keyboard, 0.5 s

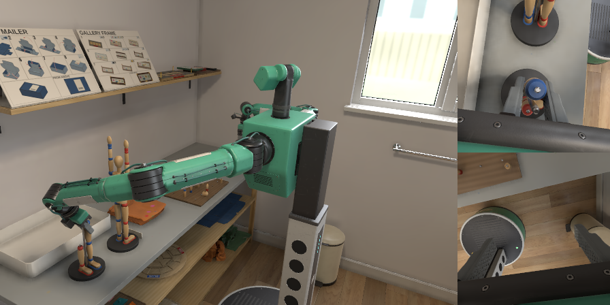R 130 647 1968, 0 100 0, 48 0 88, 110. L -495 752 1133, 25 87 43, 88 -1 -48, 26. Base. Camera 927, 2 34 94, 100 -6 0

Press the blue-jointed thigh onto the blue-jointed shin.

L> f1 s1 z11
